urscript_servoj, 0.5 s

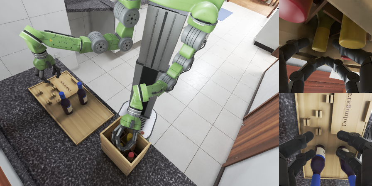R joints 36 4 83 28 115 154 -85, 463 -478 204, 0 0 -100, -96 29 0, 38, tips 19 -27 146, 18 27 147, -18 27 147, -18 -27 147. L joints -21 -1 44 79 135 92 97, 661 57 201, 75 3 -66, -21 96 -18, 37, tips 18 18 147, 18 -35 147, -18 -5 145, -18 4 145. Torso joints 840. Base. Camera 890 113 874, -63 -11 -77, -34 93 15
servoj([0.6336, 0.0684, 1.4500, 0.4875, 2.0051, 2.6870, -1.4812]) # right
rq_move(178) # right
set_thumb([0.019, -0.027, 0.146]) # right
set_index([0.018, 0.027, 0.147]) # right
set_middle([-0.018, 0.027, 0.147]) # right
set_ring([-0.018, -0.027, 0.147]) # right
servoj([-0.3602, -0.0114, 0.7738, 1.3701, 2.3606, 1.5976, 1.6954]) # left
rq_move(180) # left
set_thumb([0.018, 0.018, 0.147]) # left
set_index([0.018, -0.035, 0.147]) # left
set_middle([-0.018, -0.005, 0.145]) # left
set_ring([-0.018, 0.004, 0.145]) # left
set_torso([0.840])
set_base([0.000, 0.000, 0.0000])

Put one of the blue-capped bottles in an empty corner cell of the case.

servoj([0.6363, 0.1488, 1.4521, 0.3957, 1.9973, 2.7965, -1.2643]) # right
rq_move(147) # right
set_thumb([0.019, -0.035, 0.146]) # right
set_index([0.018, 0.035, 0.147]) # right
set_middle([-0.018, 0.035, 0.146]) # right
set_ring([-0.018, -0.035, 0.147]) # right
servoj([-0.1975, 0.0086, 0.9178, 1.4163, 2.4309, 1.8991, 1.3401]) # left
set_middle([-0.018, 0.025, 0.125]) # left
set_ring([-0.018, -0.026, 0.124]) # left
set_base([0.000, 0.000, -0.0003])
